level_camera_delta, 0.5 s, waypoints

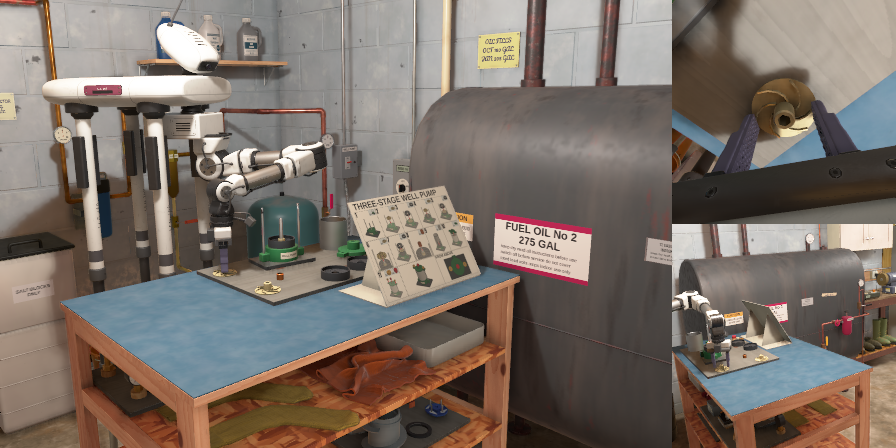R -338 504 1750, 0 100 0, 19 0 -98, 57. Base. Camera 542, 0 21 98, 100 1 0

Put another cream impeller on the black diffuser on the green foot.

R500503500500500499457
